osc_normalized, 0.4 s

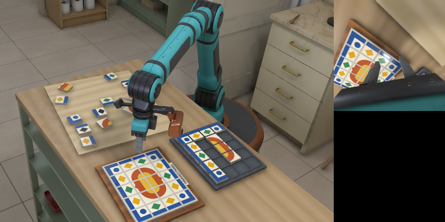R 820 274 933, 0 1 -100, -81 -59 -1, 53. Camera 1524 988 1824, -60 -53 -60, -71 70 9

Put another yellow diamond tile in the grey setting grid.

[0.332, -0.603, -0.041, -0.008, -0.001, 0.541, 0.04]
